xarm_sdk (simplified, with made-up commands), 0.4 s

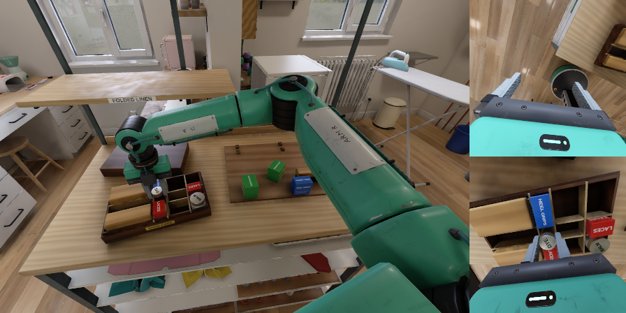R 586 36 79, 0 0 -100, -8 -100 0, 31. L 513 439 267, 0 0 -100, 0 -100 0, 110. Base. Head -23 39. Camera 134 -30 540, 71 -30 -63, -38 -92 0
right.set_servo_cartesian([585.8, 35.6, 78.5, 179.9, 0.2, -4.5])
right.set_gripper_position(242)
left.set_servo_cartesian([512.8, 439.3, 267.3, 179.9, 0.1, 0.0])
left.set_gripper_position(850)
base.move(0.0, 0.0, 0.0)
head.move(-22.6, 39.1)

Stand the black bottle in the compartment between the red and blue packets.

right.set_servo_cartesian([585.7, 36.3, 68.4, 180.0, 0.1, -4.5])
right.set_gripper_position(166)
left.set_servo_cartesian([512.8, 439.0, 267.3, 179.9, 0.1, 0.0])
